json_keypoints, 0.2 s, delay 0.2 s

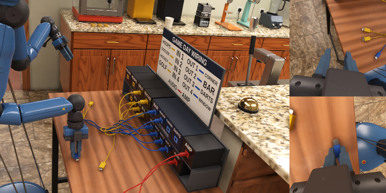R 306 -226 816, 0 -21 -98, -100 -3 0, 14. L 383 439 992, 52 -29 -81, -46 -89 2, 34. Base. Camera 79 -1300 1662, 38 81 -44, 92 -36 14
{"right": {"points": [305.9, -201.3, 933.6, 323.4, -225.6, 816.1, 289.6, -226.4, 816.1]}, "left": {"points": [321.0, 473.9, 1088.5, 370.8, 415.5, 992.3, 395.4, 463.4, 991.0]}, "base": [0.0, 0.0, 0.000]}

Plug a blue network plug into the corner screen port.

{"right": {"points": [315.5, -199.7, 1000.5, 338.1, -226.1, 885.2, 318.2, -227.4, 883.4]}, "left": {"points": [320.9, 473.9, 1088.4, 370.7, 415.5, 992.3, 395.2, 463.4, 991.0]}, "base": [0.1, 0.0, 0.000]}
